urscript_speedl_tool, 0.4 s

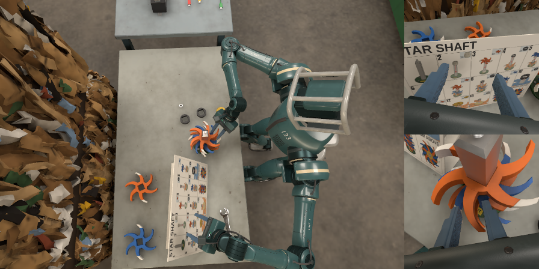R 81 1198 327, -41 82 -40, -70 0 72, 31. L -20 1015 -88, -66 70 27, 38 0 92, 66. Base. Camera 1332, 1 97 26, 100 -1 0

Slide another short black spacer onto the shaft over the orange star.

speedl(in_tool([0.010, 0.023, -0.110, 0.02, 0.00, -0.02]), a=5) # right
rq_move(183) # right
speedl(in_tool([0.000, 0.000, 0.000, 0.00, 0.00, 0.00]), a=5) # left
rq_move(102) # left
set_base([0.000, 0.000, 0.000])
